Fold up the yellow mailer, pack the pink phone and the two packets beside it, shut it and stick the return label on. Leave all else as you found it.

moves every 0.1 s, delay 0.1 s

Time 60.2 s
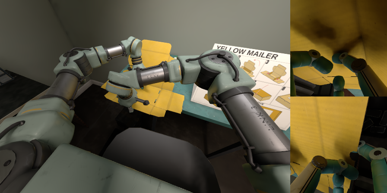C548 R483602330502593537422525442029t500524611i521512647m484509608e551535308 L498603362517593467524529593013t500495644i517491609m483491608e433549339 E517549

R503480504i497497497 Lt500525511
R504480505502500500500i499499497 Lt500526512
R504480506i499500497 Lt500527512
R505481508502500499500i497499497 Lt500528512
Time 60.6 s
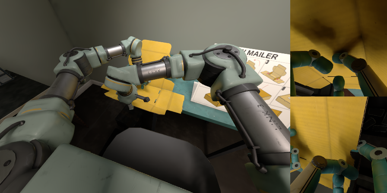C548 R484597332502592539422526443030t500524611i523513648m484509608e552531307 L498603362517593466524529593013t500495644i517491609m483491608e433549339 E517549

R505481510502500499500i493496496 Lt500529512
R506482512503500499500i489491495 Lt500529512
R507484513504499500500i488488495 Lt500530512
R508486515505500500500i489487495 L501509498t500530511
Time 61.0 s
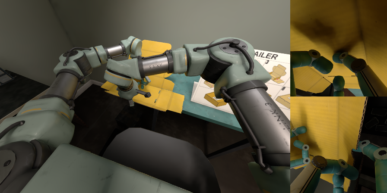C548 R485592335503591541423528443033t500524611i526517647m484509608e553527307 L498602362517593466524529593012t500497645i517491609m483491608e433548339 E517549

R508489516506500500500t500501500i490487495
R509492518506500500500t500501501i490488495 Lt500530511
R509495518506500500500i490489495 Lt500531511
R510498519505500500500t500500499i490491496
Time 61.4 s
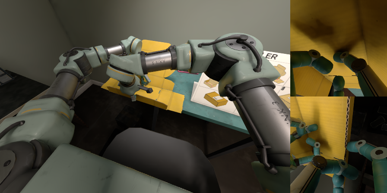C548 R487588340502588547423531445029t500525611i522511646m484509608e555525306 L498602363517593466524529593011t500497645i517491609m483491608e433548339 E517549

R509500519506500500500i490494497 Lt500532511
R509503518506500499500i493498498
R509506517506500499500t500500499i497502500
R509508516505500499500t500500499i502505502
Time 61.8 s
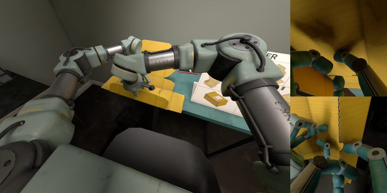C548 R489587346502586552423534447025t500524611i517508645m484509608e557526307 L498602363517593466524529593011t500498646i517491609m483491608e433548340 E517549

R508510515505500500500i506507502
R507512513505500500500i510508502
R506513511505500500500i512507502
R505512509i514506503 Lt500531510
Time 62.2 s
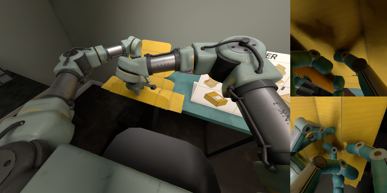C548 R492590351503583556423538449028t500524611i519513646m484509608e558527307 L498602363517593466524529593011t500498645i517491609m483491608e433548340 E517549

R504512507i514503504
R504512506i511499503 Lt500529510
R504510505i508495503
R503505502499500500500i506493503
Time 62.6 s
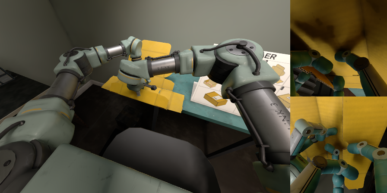C548 R492591353503581559423539450029t500524610i521514644m484509608e559529308 L498602363517593467524529593010t500500645i517491609m483491608e433549340 E517549

R501499497498500500500i503491502
R498493490496500500500i501490502
R495489483494500500500i501491502 Lt500527511
R492489476492500500500i502493502 Lt500526511
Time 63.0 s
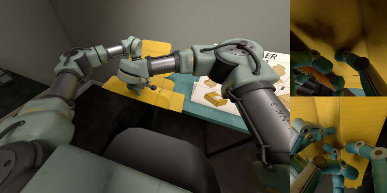C548 R492590351502582557423538449027t500524610i519510645m484509608e558528307 L498602363518593466524529593010t500500645i517491609m483491608e433549340 E517549

R490490470491501501500i504502503 Lt500526511
R496491462491505506500i507511504
R506489455490511513500i506518503
R527482456487520524500i503516500
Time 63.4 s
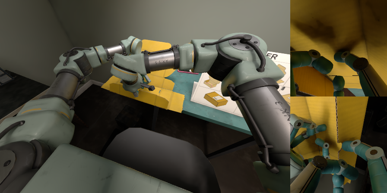C548 R489587342502587549422532447027t500524610i521507648m484509608e557525306 L498602362518593466524529593010t500499645i517491609m483491608e433548339 E517549

R546476460482529532500i500505498
R560472466478535536500i499496498
R563473469476536535500i498492499
R547481478481527526500t500501500
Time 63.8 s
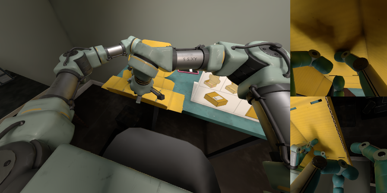C548 R499581329486592536406499467032t500524611i523518647m484509608e577531305 L498602363518593467524529593010t500499645i517491609m483491608e433548339 E517549

R527489487488516515500t500501501
Rt500500501
Lt500526511
Rt500500499
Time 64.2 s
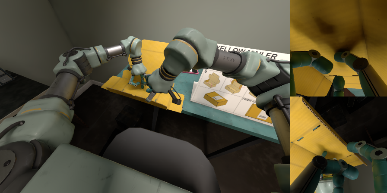C548 R509576323472593526404474492029t500525612i521513647m484509608e593539300 L498602363517593467524529593010t500499645i517491609m483491608e432548339 E517549

Rt500500498
hold
hold
R501500501
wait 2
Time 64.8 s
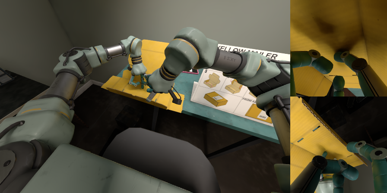C548 R510576323473593526404474493029t500524610i521513647m484509608e593539300 L498602363518593467524529593010t500499646i517491609m483491608e432548339 E517549

hold
hold
Rt500491522i494496479
Rt500481533i494496462 Lt500527510
Rt500480529i498498466
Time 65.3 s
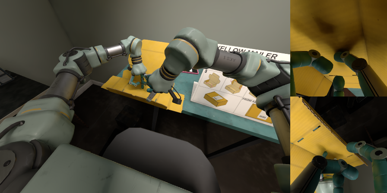C548 R510576323473593526404474493026t500523615i519511643m484509608e593539300 L498602363518593467524529593010t500499646i517491609m483491608e432548339 E517549

hold
Rt500493505i503502497
Rt500495503i501501498
Rt500497503
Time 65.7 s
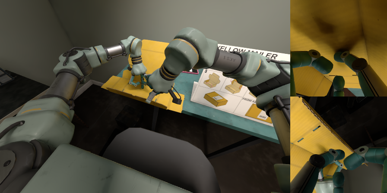C548 R510576323473593526404474493011t500504644i516509610m484509608e593539300 L498602363518593467524529593010t500499646i517491609m483491608e432548339 E517549

Rt500498502
hold
R511503493496509504500
R529509483488525510500 Lt500527510
R547518473481540516500
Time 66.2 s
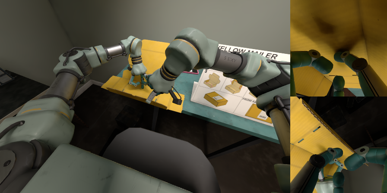C548 R511577323472593525404472497009t500500647i516509608m484509608e594540300 L498602363518593467524529593010t500499646i517491609m483491608e432548339 E517549

R558525468476548519500
R552534470478544517500e550566461
R537544479483532512500e531570466
R514546492490518506500e508563480
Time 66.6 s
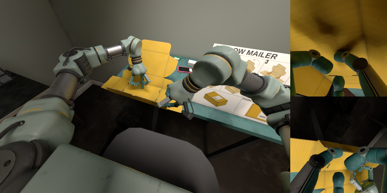C548 R527585313465592519422460548009t500500647i516509608m484509608e609555291 L498602363517593467524529593010t500499645i517491609m483491608e432548339 E517549

R493539507
R486522522498502500500
R492504535499499499500
R499490545499497498500
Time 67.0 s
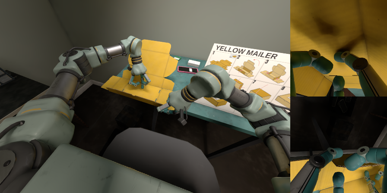C548 R526596315463592517429461558009t500500647i516509608m484509608e609572287 L498602363517593467524529593010t500499645i517491609m483491608e432548339 E517549

R498484550499494496500
R488484549498492494500
R474487545497490494500
R461492534496489496500
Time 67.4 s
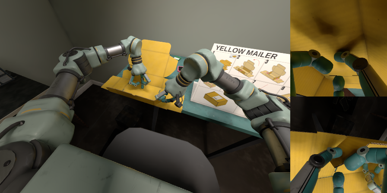C548 R525592330466593512423465554010t500499647i516509608m484509608e604565293 L498602363517593467524529593010t500499645i517491609m483491608e432548339 E517549

R453498522496489499500t500502499
R450504506497491501500
R453509492
R462510485499497502500t500502499
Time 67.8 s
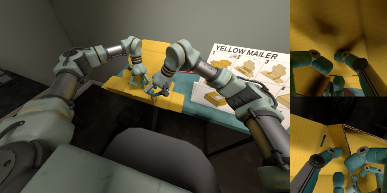C548 R511592337467594504417469547009t500500647i516509608m484509608e589559301 L498602362518593467524529593010t500499645i517491609m483491608e432548339 E517549

R477507487
R498499498t500501499
R521489510
R537475515501501499500
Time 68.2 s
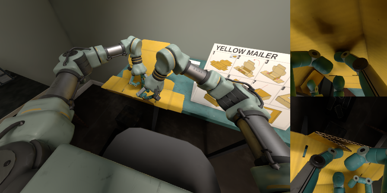C548 R504594334466594503417468545010t500501646i516509608m484509608e583562303 L498602362518593467524529593010t500499645i517491609m483491608e432548339 E517549

R543460512502502498500t500499500
R541455508506493494500t500499501
R535460506512476490500t500499501
R528472508516458485500
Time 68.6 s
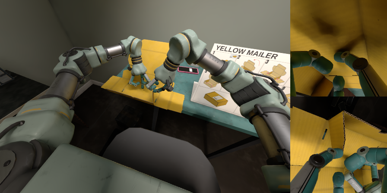C548 R516583338469595506415469542009t500501646i516509608m484509608e590553301 L498602362518593467524529593010t500499645i517491609m483491608e432548339 E517549

R523484510517446483500
R520492512515441482500
R519496513513439482500
R519497514512439483500
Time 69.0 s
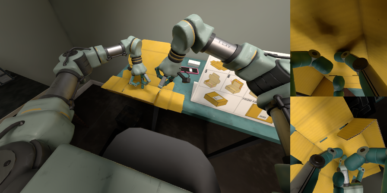C548 R524578341482598509402484485009t500500647i516509608m484509608e593538300 L498602362518593467524529593010t500499645i517491609m483491608e432548339 E517549

R521498516510438484500
R525500519510438486500
R530503523509438488500
R537507530511439493500
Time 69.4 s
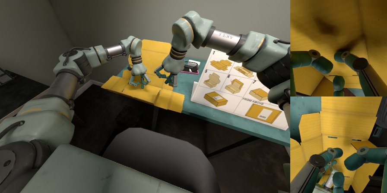C548 R531577347492599512432504426009t500500647i516509608m484509608e592529299 L498602362518593467524529593010t500499645i517491609m483491608e432548339 E517549

R545511537513441498500
R550518541514445503500
R550526541515451505500
R540537533513462505500
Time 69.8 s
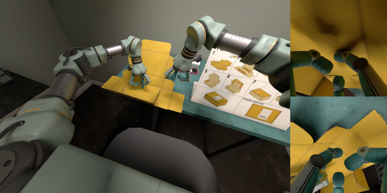C548 R544581358485597518489516402009t500500647i516509608m484509608e599530296 L498602363518593467524529593010t500499645i517491609m483491608e432548339 E517549

R525547522509476504500
R506549512503491502500
R486541507497503502500
R475521499491515503500
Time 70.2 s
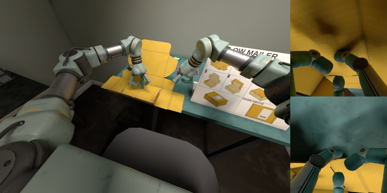C548 R552595366475595521514525404009t500500647i516509608m484509608e605541294 L498602362517593467524529593010t500499645i517491609m483491608e432548339 E517549

R472498487486526504500
R474482478483538504500
R476476476484548504500 Lt500527511
R477478480487556503500
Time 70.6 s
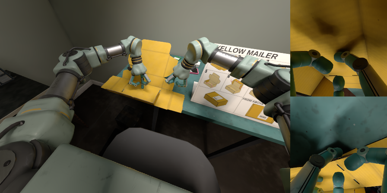C548 R543596362476596514485511402009t500500647i516509608m484509608e600543297 L498602362517593467524529593010t500499645i517491609m483491608e432548339 E517549

R476482485491560502500
R476485490494562502500
R475488493497563503500e482501509 Lt500527510
R473491498502559507500t500501499
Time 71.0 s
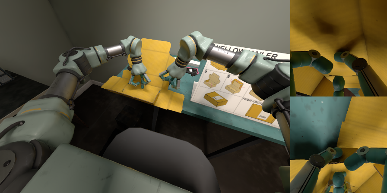C548 R536591357484597517429501430009t500499647i516509608m484509608e597540298 L498602363518593467524529593010t500499646i517491609m483491608e432548339 E517549

R468494502509550512500
R466499509515537516500
R465505516521522518500
R470512524520511516500t500502499
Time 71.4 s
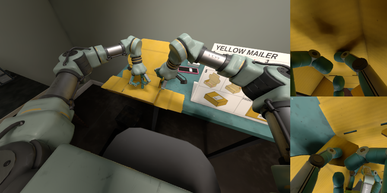C548 R526589359486593534403494475010t500499647i516509608m484509608e593543301 L498602362518593467524529593010t500499646i517491609m483491608e432548339 E517549

R477518531515504511500
R485518530
R492513521504500503500
R500500503
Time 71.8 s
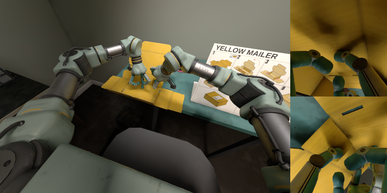C548 R519594369478584549403486480010t500501646i516509608m484509608e590554301 L498602363518593467524529593010t500499645i517491609m483491608e432548339 E517549

R509484482
R517469470496500498500
R523458468489501494500t500499501
R525457468485504497500
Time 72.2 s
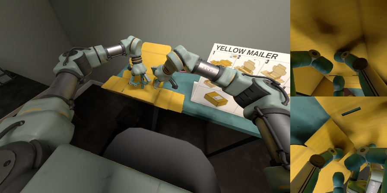C548 R521589364478584549403486480010t500501646i516509608m484509608e593554300 L498602362518593467524529593010t500499645i517491609m483491608e432548339 E517549

R526463464485511508500
R526475458489518522500
R526486454494523533500
R523493453497524539500 Lt500526510
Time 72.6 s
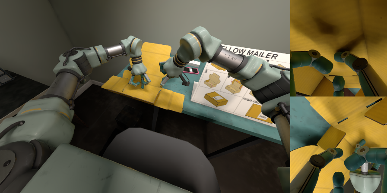C548 R529579352474588539403475494009t500500647i516509608m484509608e600545297 L498602362518593467524529593010t500499645i517491609m483491608e432548339 E517549

R521497453498524541500e547576452
R517498461498519535500
R512499475498512523500
R506499488
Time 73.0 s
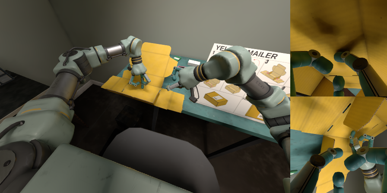C548 R534577339451573547423438517009t500500647i516509608m484509608e615566283 L498602363517593467524529593010t500499645i517491609m483491608e432548339 E517549

hold
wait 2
R500500500500500500500
hold
R507506493501502504500
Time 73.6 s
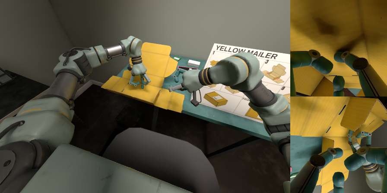C548 R535577337448571548428434519009t500500647i516509608m484509608e618571279 L498602363517593467524529593010t500499645i517491609m483491608e432548339 E517549

R521516480501505510500
R535527467502507515500
R545533458502509519500
R547537456503509520500
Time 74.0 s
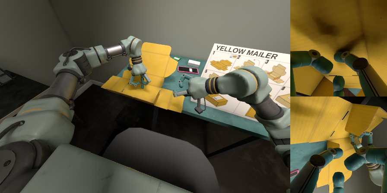C548 R542582331443565551436426522009t500500647i516509608m484509608e623578271 L498602363518593467524529593010t500499645i517491609m483491608e432548339 E517549

R546539456502508520500
R538542463502506517500e516532398
R528545473501504513500
R513545485501503508500
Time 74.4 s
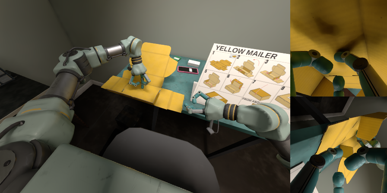C548 R555594318436550558455414525009t500500647i516509608m484509608e631594238 L498602363517593467524529593010t500499645i517491609m483491608e432548340 E517549

R500543496
R487534504
R475521509
R472504511
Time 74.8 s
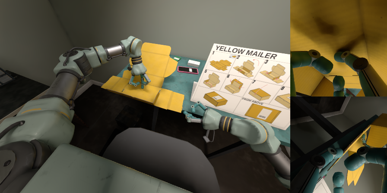C548 R555607317435547560460412525009t500500647i516509608m484509608e629601225 L498602363517593467524529593010t500499645i517491609m483491608e432548340 E517549

R477487508
R486471507500499498500
R491459507501496496500
R491451511503493493500e508471547
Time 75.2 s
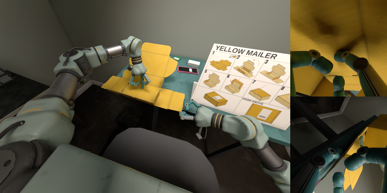C548 R549604320435547559459412525009t500500647i516509608m484509608e625605232 L498602363517593467524529593010t500499645i517491609m483491608e432548340 E517549

R486447516505489489500
R480447520507487486500
R472449524507485485500
R466455526509483484500t500501499
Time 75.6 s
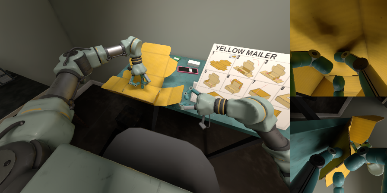C548 R544588325434552555447417515009t500499647i516509608m484509608e627595248 L498602363517593467524529593010t500499645i517491609m483491608e432549340 E517549

R460461529511480482500 Lt500525511
R456470530513477481500
R453478532515475480500
R452488532515474480500 Lt500527511
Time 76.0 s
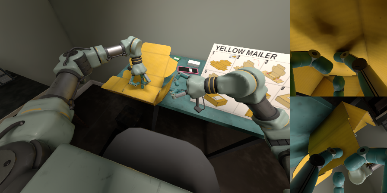C548 R532576333434559546431428492009t500500647i516509608m484509608e621581271 L498602363517593467524529593011t500498646i517491609m483491608e432548339 E517549

R452496531516474481500
R455505529516473481500 Lt500528510
R458513527516473482500 Lt500527510
R466520522512476483500
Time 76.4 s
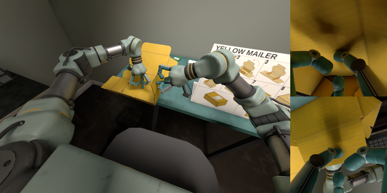C548 R517576343435566538425448460010t500501646i516509608m484509608e610570287 L498602363517593467524529593011t500498646i517491609m483491608e432548339 E517549

R475526516507483485500
R485529509501491487500
R493529504499496488500t500496502 Lt500527510
R497530499497497489500t500494504
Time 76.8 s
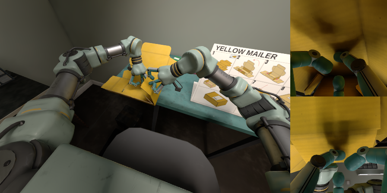C548 R510582348439573532427464442014t500507642i516509608m484509608e601566294 L498602363518593467524529593011t500498646i517491609m484491608e432548339 E517549

R499533496496498490500t500492506 Lt500528510
R499530495496498491500
R498525496t500484513 Lt500528509m499499501
R496513497499500498500t500480516 Lt500531510
